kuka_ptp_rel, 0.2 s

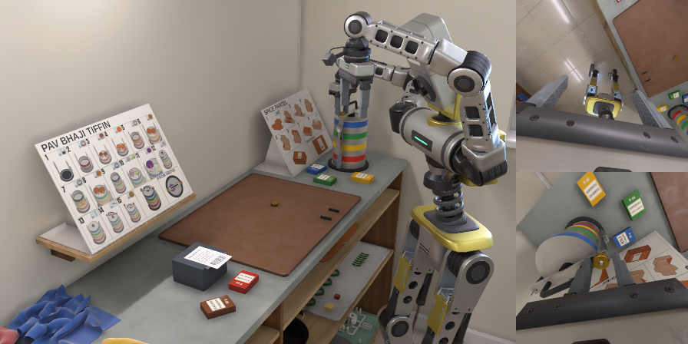R joints 76 130 -66 93 100 -102 -146, 99 -636 259, 0 0 -100, 93 37 0, 35. L joints 158 13 -130 67 -26 106 -141, 389 109 507, 0 0 -100, 0 -100 0, 110. Torso joints 478. Base. Camera 1001 1452 928, -24 -89 -38, -97 26 0

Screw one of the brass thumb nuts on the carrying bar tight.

R: PTP_REL {A1 -0.02, A2 -0.08, A3 -0.02, A4 -0.13, A5 0.04, A6 0.00, A7 -0.06}
R: GRIP(0.0)
